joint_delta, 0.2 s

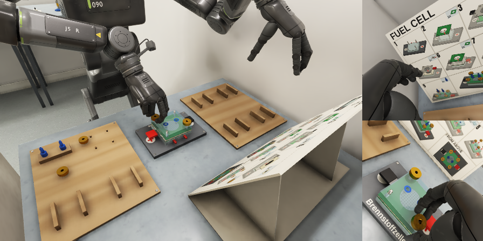R joints 87 29 -110 112 40 -62 85, 446 -35 59, 0 0 -100, 95 30 0, 26, tips 10 26 124, 25 67 125, 5 66 125, -10 42 56, -22 41 52. L joints 66 23 -37 82 25 -100 44, 618 224 235, 0 -1 -100, -94 -33 0, 96, tips 15 12 123, 21 -106 124, 4 -106 125, -13 -107 122, -28 -105 102. Torso joints 355. Base. Camera 889 -249 446, -63 45 -64, 56 83 3

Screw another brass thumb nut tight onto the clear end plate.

R542536450468598717227501t503500500i499500500m501501500r500498505l501500503 L499500500500500501500500t500500500i500500500r500501500l500500500 B500500500
